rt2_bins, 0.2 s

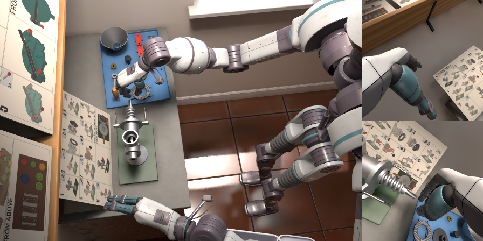R 704 -213 1035, 0 0 -100, 100 4 0, 13, tips 21 41 153, 29 75 154, 6 75 154. L 695 301 1216, 60 -22 -77, -72 26 -64, 119, tips 21 14 152, 30 -130 154, 6 -130 154. Base. Camera 571 515 2225, -4 -44 -90, -100 8 0

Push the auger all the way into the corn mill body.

0 126 128 127 128 128 128 251 129 137 126 128 122 126 128 126 127 128 128 128 128 128 128 0 128 128 128 128 128 128 128 128 128 128 128 128
